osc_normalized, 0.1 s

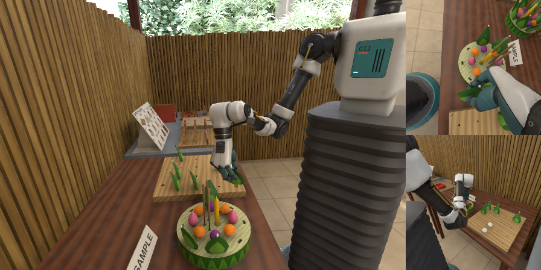R 403 -261 122, -42 7 -91, 87 32 -38, 9, tips 15 34 125, 24 56 126, 6 58 126, -10 43 56, -22 42 51. Base. Camera 888 131 493, -62 -71 -33, -74 67 -4

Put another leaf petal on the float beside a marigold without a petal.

[0.067, 0.144, -0.007, 0.011, -0.006, 0.202, 1.00, 0.000, 0.000, 0.000, 0.000, 0.000, 0.000, 0.000, 0.000, 0.000, 0.000, 0.000, 0.000, 0.000, 0.000, 0.000, 0.000, 0.000, 0.000]
